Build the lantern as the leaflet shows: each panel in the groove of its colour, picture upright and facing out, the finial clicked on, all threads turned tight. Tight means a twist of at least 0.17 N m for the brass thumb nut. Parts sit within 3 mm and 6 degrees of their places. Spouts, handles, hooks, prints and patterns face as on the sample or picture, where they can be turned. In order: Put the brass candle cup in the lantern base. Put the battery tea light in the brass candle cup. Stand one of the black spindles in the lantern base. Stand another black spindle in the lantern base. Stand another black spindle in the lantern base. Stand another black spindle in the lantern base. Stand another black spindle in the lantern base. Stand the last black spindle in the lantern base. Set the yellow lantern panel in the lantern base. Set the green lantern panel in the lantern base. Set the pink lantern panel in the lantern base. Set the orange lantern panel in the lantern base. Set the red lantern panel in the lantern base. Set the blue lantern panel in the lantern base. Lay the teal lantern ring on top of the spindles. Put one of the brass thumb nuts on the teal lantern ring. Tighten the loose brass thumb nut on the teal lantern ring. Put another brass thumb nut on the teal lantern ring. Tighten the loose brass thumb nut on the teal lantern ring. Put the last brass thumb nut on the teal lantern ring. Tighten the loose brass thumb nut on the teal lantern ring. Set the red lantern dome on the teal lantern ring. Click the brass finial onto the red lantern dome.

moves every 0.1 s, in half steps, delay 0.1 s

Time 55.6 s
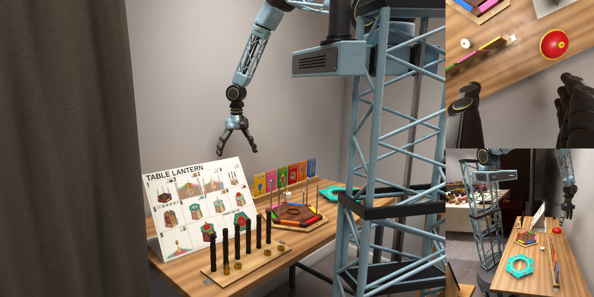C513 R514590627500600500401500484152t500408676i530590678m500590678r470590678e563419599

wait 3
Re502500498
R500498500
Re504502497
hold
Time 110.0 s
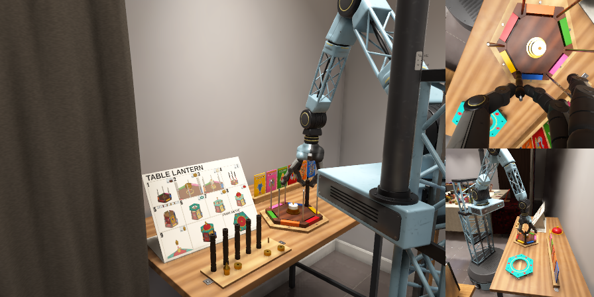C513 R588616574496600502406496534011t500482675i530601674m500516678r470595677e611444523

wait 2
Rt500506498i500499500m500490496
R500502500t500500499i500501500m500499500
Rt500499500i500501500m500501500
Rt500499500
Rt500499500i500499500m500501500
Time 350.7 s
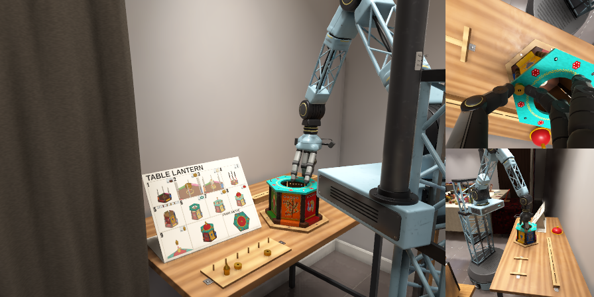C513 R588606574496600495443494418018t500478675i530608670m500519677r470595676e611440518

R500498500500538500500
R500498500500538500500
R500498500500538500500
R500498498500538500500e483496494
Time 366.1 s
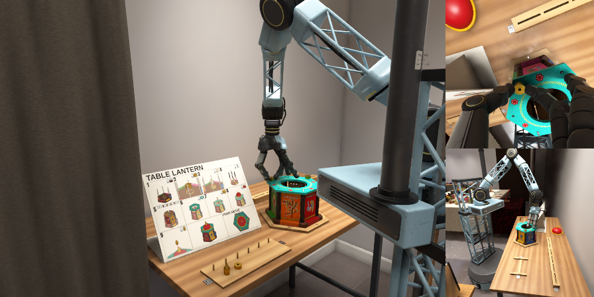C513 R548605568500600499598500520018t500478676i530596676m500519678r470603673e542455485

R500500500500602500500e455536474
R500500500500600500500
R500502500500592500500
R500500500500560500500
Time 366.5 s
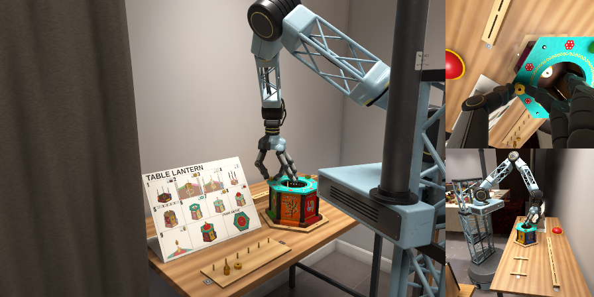C513 R548605568500600500587500451018t500478676i530596676m500520678r470603673e533462480

hold
R500500500500504500500
hold
hold
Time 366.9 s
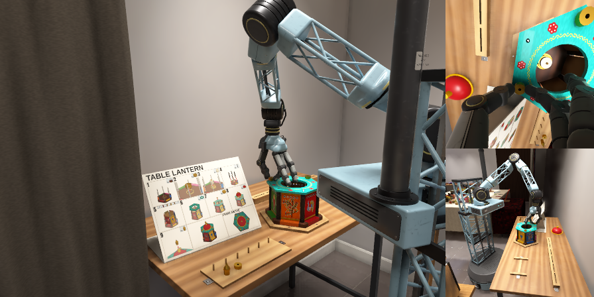C513 R548605568500600500571500429018t500478676i530596676m500520678r470603673e530464478

R500500500500502500500t500504499m500495499r500503499
R500498500500500500500t500499500m500499500r500501500
R500498500500468500500m500501500e508490503
R500496500500430500500t500499500
R500496500500404500500t500499500m500501500
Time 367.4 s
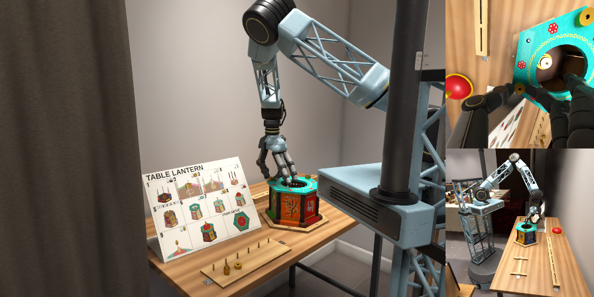C513 R548604567500600500575500434021t500477676i530596676m500521678r470604673e531464478

R502498500500398500500t500499500i500502499r500502499
R502498500500398500500t500495500i500504498m500503499r500503498e541466523
R500498500500398500500t500496500
R500500500500398500500i500515492r500510493
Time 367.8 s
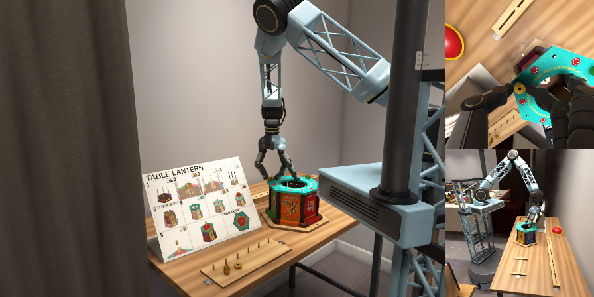C513 R548604568500600500600500496024t500475676i530597675m500523678r470604673e539457483

R502500500500398500500i500516490m500502500r500515489
R502500500500396500500t500499500i500519487r500515489e545474524
R500498498500394500500r500510492
R500498500500394500500i500511492r500507494
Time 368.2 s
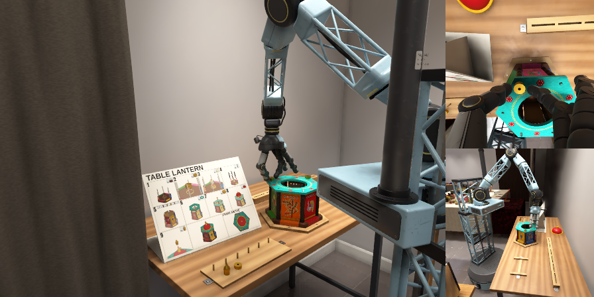C513 R548604568501600500577500563030t500472676i530613666m500526678r470617664e548451488

R502498500500394500500
R500500500500394502500i500504496r500503497e547480528
R500500500500390500500i500502498r500502498
R500500500500388500500
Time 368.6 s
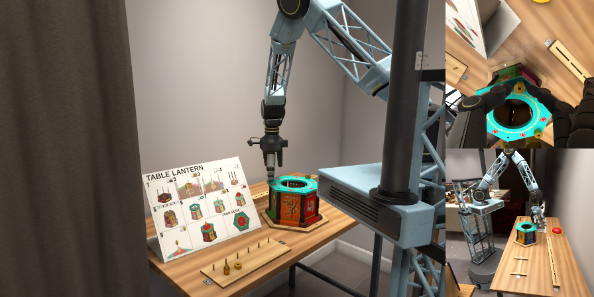C513 R548604567500600500514500599030t500472676i530623658m500526678r470623658e557446493

R502498500500388500500
R502500500500388500500t500502500m500500501
R500500500500388500500t500505500m500496501
R500504500498392500500m500492500e543494530
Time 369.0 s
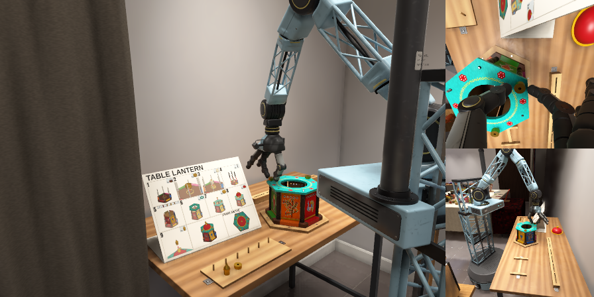C513 R548604568500600501440500580030t500472676i530624657m500526678r470624657e567443499

R502502500498424500500t500505500m500494500
Rt500505500m500494500
R500500498500528500500t500502500m500497499
R500500500500580500500t500504498i500497503m500492497r500497503
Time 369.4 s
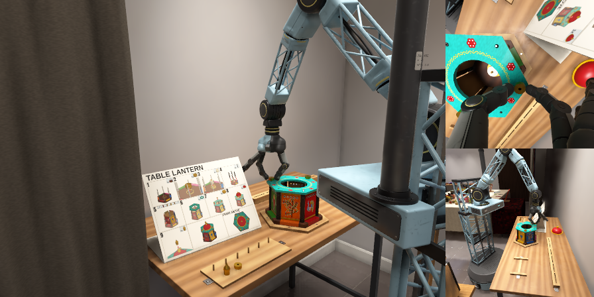C513 R548604568500600500407500538022t500477676i530624657m500522679r470624657e573442503

R498500500500608500500t500506497i500493506m500487495r500493506
R500500500500614500500t500507497i500493506m500487495e450512469
R500500498500614500500t500508498i500492506m500488496r500492506
R500500498500614500500i500492506r500492506
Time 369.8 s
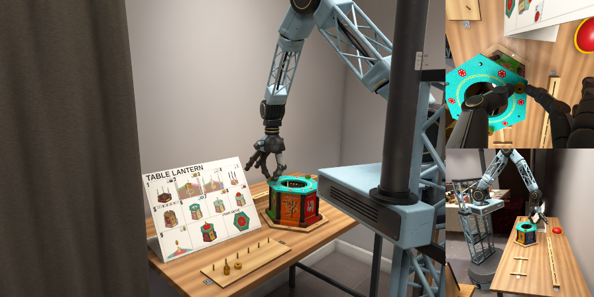C513 R548605568500600500448500585018t500478675i530619661m500519678r470619662e566444499

R500500498500612500500t500507498i500492506r500492506
R500500500500608500500i500492505r500492505e448520469
R500500500500606500500i500492505r500492505
R500500500500606500500i500492505r500492505
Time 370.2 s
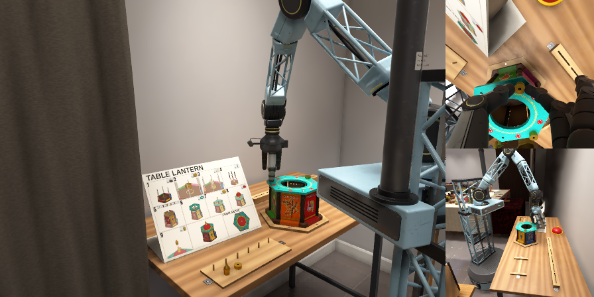C513 R548605567500600500523500597018t500478676i530610668m500520678r470610668e556447493

R500502500500608500500i500492505r500492505
R500502500500608498500i500492504r500492504e446530469
R500502500500606498500
R500500500500604500500
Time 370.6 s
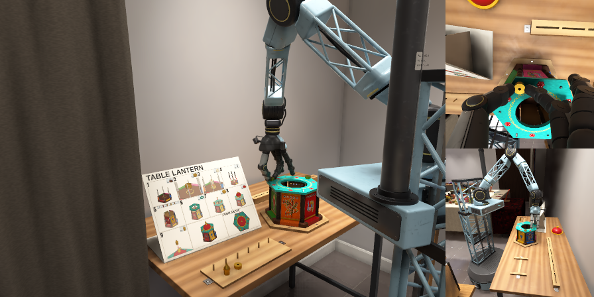C513 R548605567500600499583500555018t500478676i530601674m500519678r470601674e547452488

R500500500500604500500i500496502r500496501e453532474
R500502500500602500500
R498502500500602498500
R500500500500600500500e455540474
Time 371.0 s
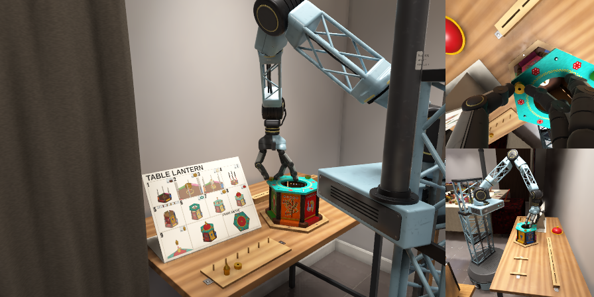C513 R548605567500600500599500486018t500478676i530596676m500520678r470595676e537458482

R500500500500596500500
R500502500500564500500
hold
R502500500500504500500
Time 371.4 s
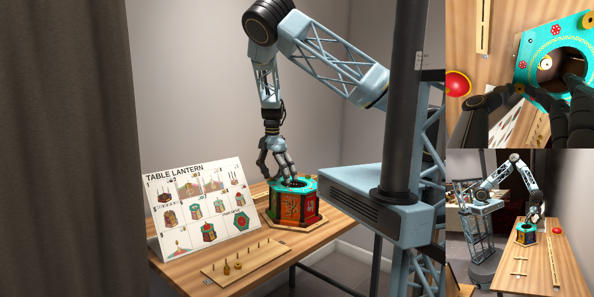C513 R548605567500600500572500431018t500478676i530595677m500520678r470594676e530465478

R500500500
hold
R500500500500502500500t500504499m500493498
R500500500500506500500t500501500m500499500
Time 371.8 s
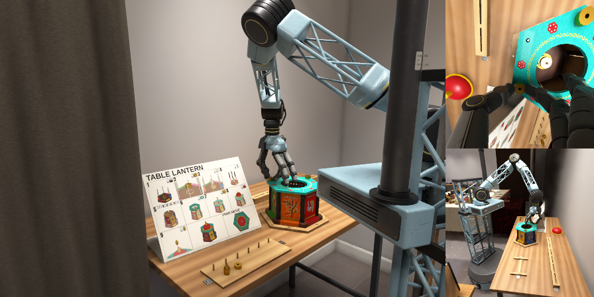C513 R548605567500600500571500430018t500478676i530595677m500519678r470594676e529465478

R500500500500488500500t500499500m500501500
R500498500500450500500
R502498500500418500500t500499500m500501500e532470518
R502498500500404500500t500499500
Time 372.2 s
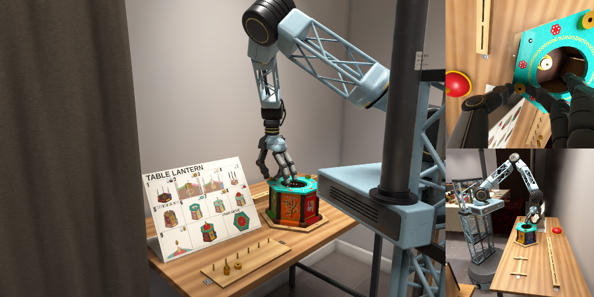C513 R548604567500600500579500439021t500477676i530595677m500521679r470594676e531464478

R500498500500402500500t500495499i500502499m500504499r500502499
R500498500500400500500t500494499i500516491m500505499r500514493
R502498500500398500500t500496500i500517491r500517491e541470523
R500500500500396500500i500517490m500502500r500521488
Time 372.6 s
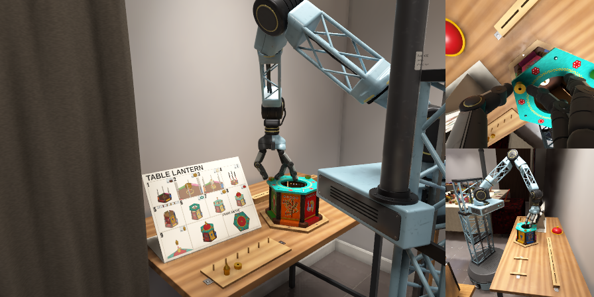C513 R548604567500600500600500502028t500473675i530598675m500524678r470597675e539456483

R500500500500398500500i500516489r500515490
R502498500500398500500i500513490r500513490
R502498500500396500500i500510492e545474526
R500498500500392500500r500505495
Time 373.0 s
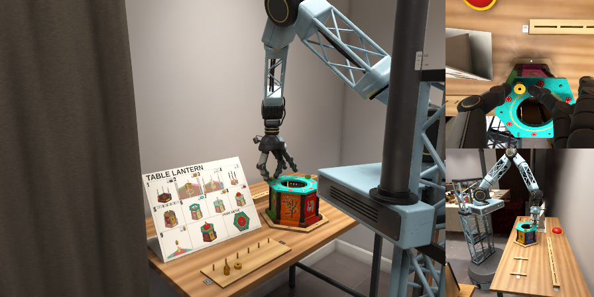C513 R548604568501600500574500567032t500471676i530620661m500527678r470619662e548451488

R500500500500392500500r500503498
R500500500500392500500i500501499
R502500500500392500500e547482528
R500500500500388500500
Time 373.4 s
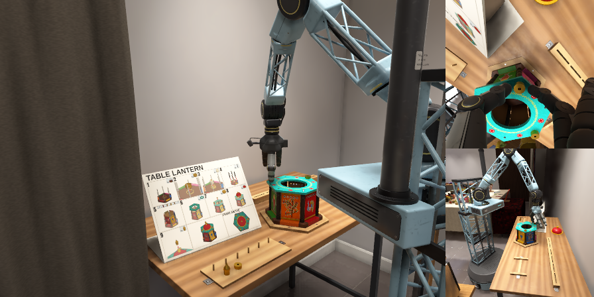C513 R548604568501600500508500600032t500471676i530624658m500527678r470625657e558446494

R502500498500388500500
R502500500500388500500t500502500m500498500e549488528
R500500500498388500500t500506500m500494500
R500502500498400500500t500509500i500502498m500491500
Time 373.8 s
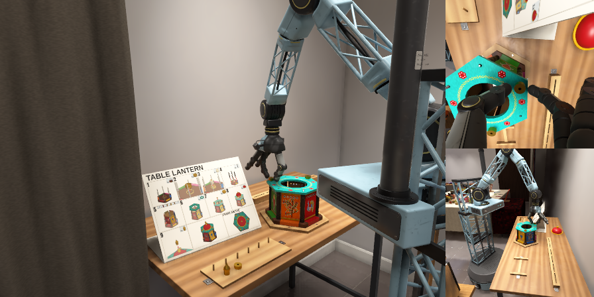C513 R548604567500600501435500576031t500472676i530623659m500526678r470625657e567443500

R500502500500436500500t500501500m500499500
R502500500500484502500t500504499i500500499m500495498r500498501
R500500500500544502500t500505497i500497502m500491496r500494505
R500502500500590500500t500507497i500493505m500488496r500493506e459508477
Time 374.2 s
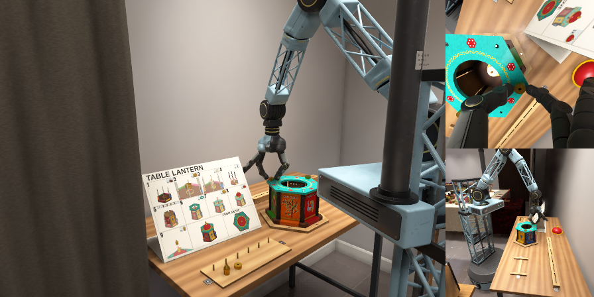C513 R548605567500600500408500539023t500476676i530622660m500522678r470624658e573442503

R500500500500612500500i500493505r500492506
R498500498500614500500t500506498i500495504r500492506
R500500500500614500500i500498501r500492506e446516469
R500500500500612500500r500492505
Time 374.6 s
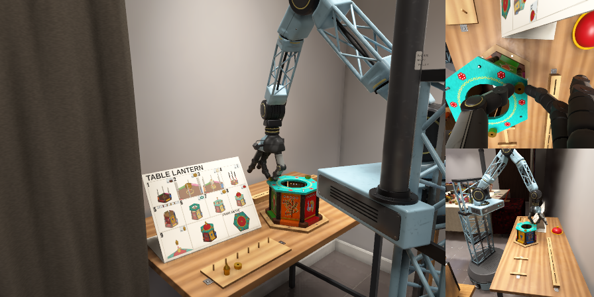C513 R548605568500600500453500588018t500478675i530609670m500520677r470615665e565444499

R500500498500610500500i500500499r500492505
R500502498500610500500r500492505
R500502500500608500500r500492505e448524469
R500502500500608500500i500505497r500492505
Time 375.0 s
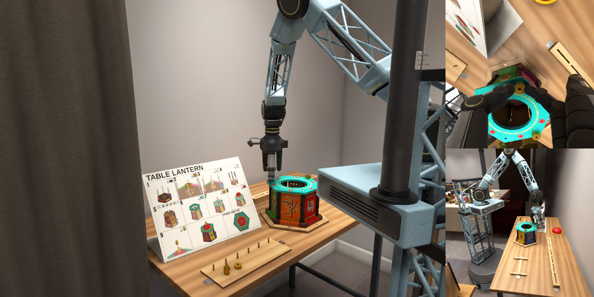C513 R548605568500600500528500596018t500478675i530603673m500519677r470606671e555447493

R500500500500608500500
R500500500500608500500e449530471
R500502500500604500500
R500502500500602500500
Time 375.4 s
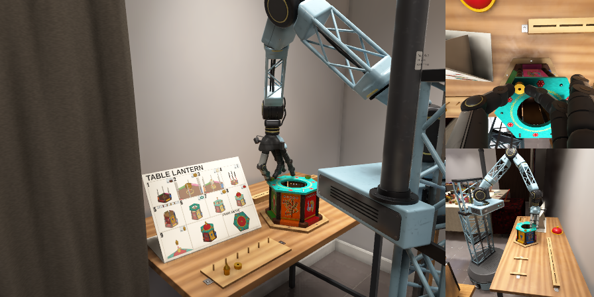C513 R548605568500600500586500550018t500478675i530607671m500519677r470599675e545452487

R500500500500602500500e451536474
R500502500500604500500
R498502500500602500500
R500502500500600500500
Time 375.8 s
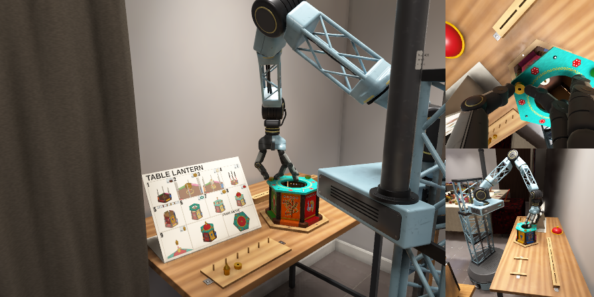C513 R548605567500600500598500481018t500478675i530608671m500520677r470598675e536459481

R500502500498586500500e462536479
R500502500498552500500
R500502500500520500500
hold
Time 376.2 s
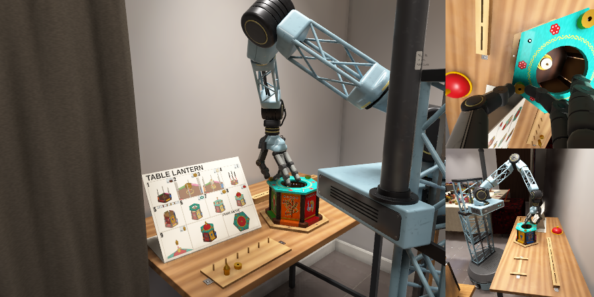C513 R548605567500600500572500431018t500479675i530608670m500520677r470598675e529466478

hold
R500500500500502500500t500505499m500491497
R500500500500500500500t500502500m500496499
R500500500500466500500t500499500m500500501
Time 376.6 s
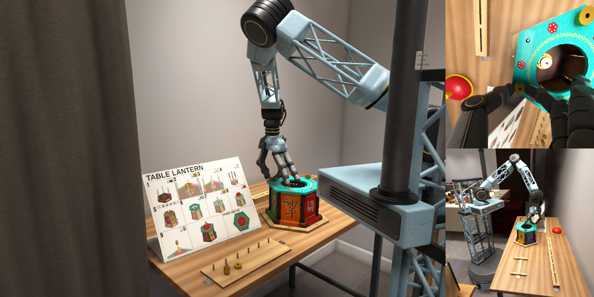C513 R548605568500600500570500429018t500479675i530608670m500520677r470598675e529466477

R500498500500428500500m500501500
R500498500500406500500t500499500
R500498500500402500500m500501499e538468521
R500498500500400500500t500498500m500501500
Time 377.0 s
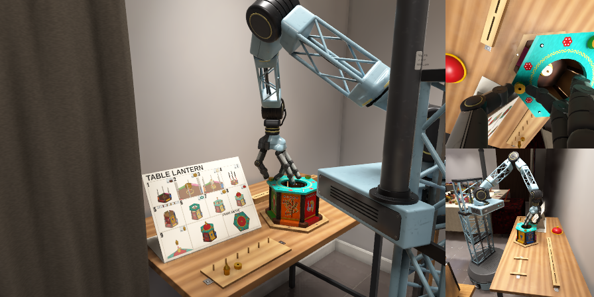C513 R548604567500600500592500461021t500477675i530608670m500522678r470598675e534461480

R500500500500398500500t500497499m500502499
R502498500500398500500t500498500
R502498500500398500500i500501499r500502499e541472523
R500498500500398500500t500498501i500508494m500502501r500514492
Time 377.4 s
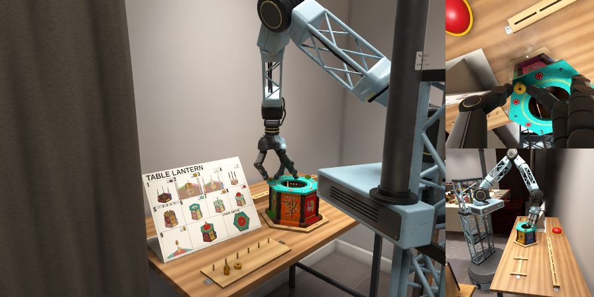C513 R548604567500600500595500530025t500475675i530608670m500523677r470598675e542454485

R500500500500396500500i500511492r500515491
R502500500500394500500t500498501i500511492r500514491
R502500500500392500500i500507495r500509493
R500498500500392500500i500505496r500509493e547478526
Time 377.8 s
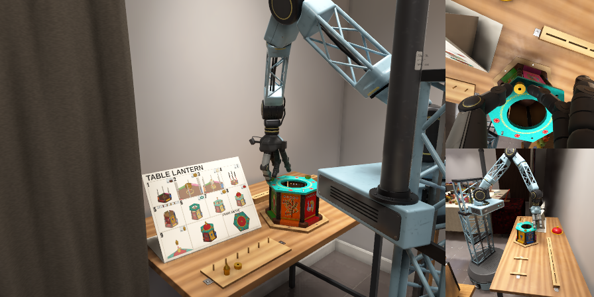C513 R548604568501600500551500586029t500473676i530615665m500525678r470612668e551449490

R500498500500392500500t500499500i500505495r500509493
R500500498500390500500i500506495r500508493
R502500500500388500500i500505496m500501500
R502500500500388500500t500501500i500506495m500499500e549486528
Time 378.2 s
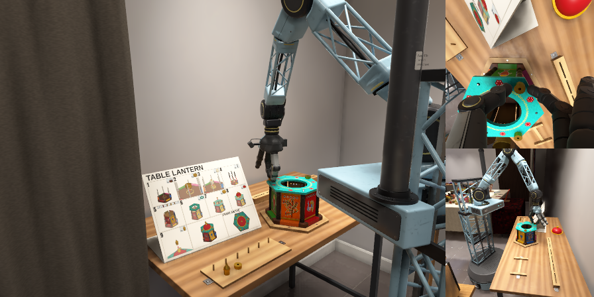C513 R548604567501600501477500597030t500472676i530619662m500526678r470622660e561445496

R500500502500388502500t500505500m500496500
R500502500498390500500t500508500m500492500
R502502500500420500500t500505500m500495500
R500502500500462500500t500505500m500495500
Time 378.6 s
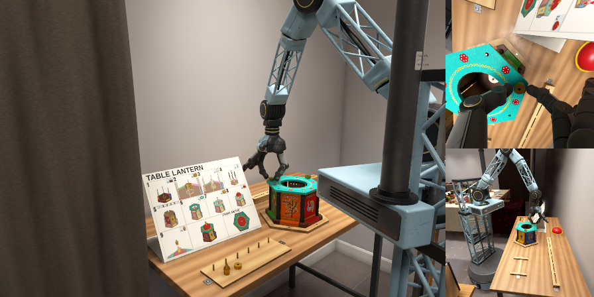C513 R548605567500600500415500553023t500476676i530624657m500522678r470621660e571442502

R500500498500522500500t500502499m500497499e487502492
R500502500500574500500t500505498i500498502m500492497r500501499
R498502500500606500500t500507497i500493506m500488495r500496503
R500500500500614500500i500492507r500493506e449514471
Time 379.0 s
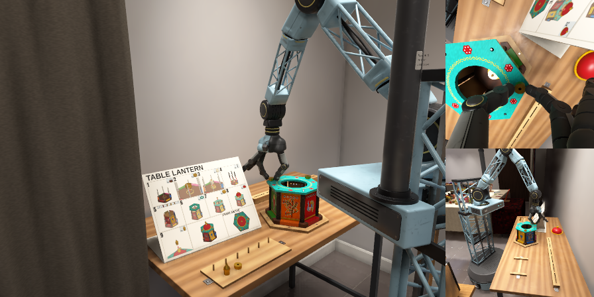C513 R548605567500600501418500557019t500478676i530625657m500521678r470621660e570443502

R500500500500614500500t500507497i500492507m500489496r500492506
R500500500500614500500t500507498i500492506r500494504
R500500500500612500500i500492506e450518469
R500500500500610500500i500493505r500494504
